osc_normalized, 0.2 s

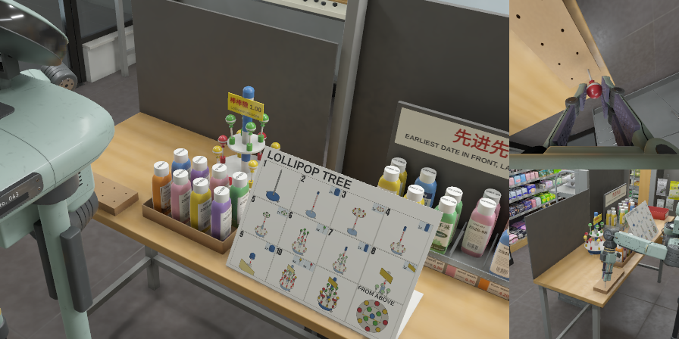R 521 352 105, 1 28 -96, -85 51 15, 23. Base. Camera -383 -745 946, 74 39 -55, 49 -87 4

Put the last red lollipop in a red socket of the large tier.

[0.010, -0.019, 0.113, 0.000, 0.000, 0.000, 0.74, 0.000, 0.000, 0.000]
